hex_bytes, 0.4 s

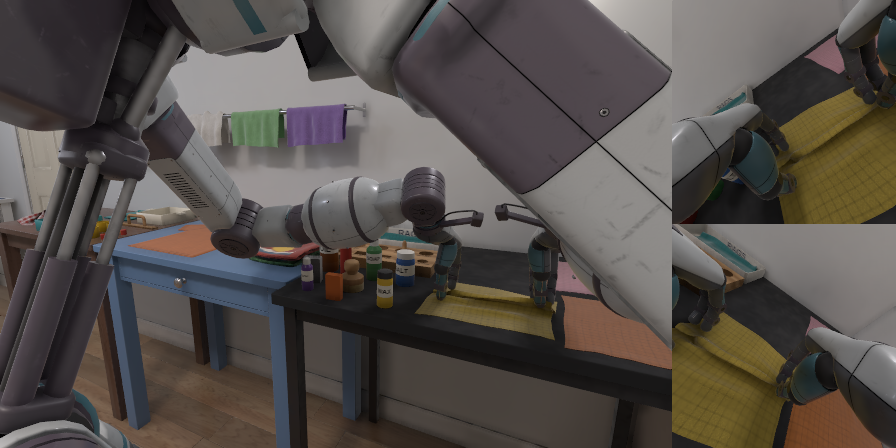R 407 299 682, 0 100 0, 47 0 88, 0, tips 22 51 154, 30 69 154, 5 62 154. L 242 312 771, 1 100 1, -49 2 -87, 43, tips 22 -26 153, 30 -89 155, 6 -90 154. Base. Camera 1120, 0 21 98, 100 1 0

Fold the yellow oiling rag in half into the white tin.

800800800800800800FFF8008008008008008008008008007FE7F58307FA7FB7FDA4C800800800800800800800800800800800800
